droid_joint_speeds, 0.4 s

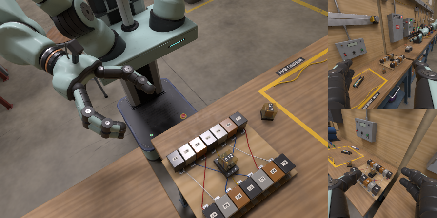R joints 28 1 15 132 91 33 -68, 601 -226 1169, 78 48 -40, 56 -82 13, 104, tips 0 -67 177, 15 59 178, -15 59 178. L joints 53 -3 -5 129 38 99 -87, 436 377 1204, 72 -67 -15, -69 -72 -9, 152, tips 0 92 177, 15 -91 178, -15 -91 178. Torso joints 521. Camera 881 -257 1513, -55 20 -81, 51 85 -13

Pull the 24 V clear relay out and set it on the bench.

[-0.37, 0.21, 0.15, -0.21, 0.80, -0.93, 0.18, 0.46, 0.000, 0.027, 0.000, 0.000, -0.010, 0.000, 0.000, -0.010, 0.000, 0.00, 0.00, 0.00, 0.00, 0.00, 0.00, 0.00, 0.00, 0.000, 0.000, 0.000, 0.000, 0.000, 0.000, 0.000, 0.000, 0.000, 0.000]
